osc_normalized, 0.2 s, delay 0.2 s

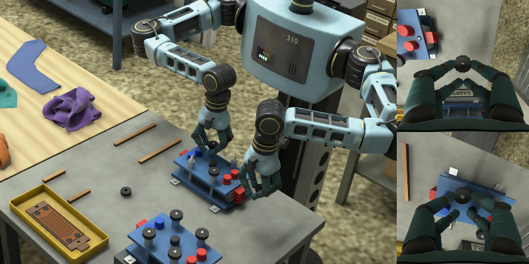R 364 -12 110, 0 0 -100, -33 94 0, 24, tips 18 -20 131, 19 20 131, -19 14 129, -19 -14 129. L 448 211 144, -1 0 -100, 4 100 0, 23, tips 19 19 131, 19 -20 131, -19 -7 127, -19 9 127. Base. Camera 1441 819 1125, -63 -52 -58, -68 73 9

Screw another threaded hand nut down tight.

[-0.026, 0.032, -0.005, 0.002, 0.007, 0.568, 0.41, -0.001, -0.027, 0.001, 0.000, 0.021, 0.000, 0.000, 0.024, 0.004, 0.000, -0.024, 0.004, -0.001, -0.002, 0.001, 0.000, 0.000, 0.000, 0.86, 0.000, 0.000, 0.000, 0.000, 0.000, 0.000, 0.000, 0.000, 0.000, 0.000, 0.000, 0.000, 0.000, 0.000, 0.000]
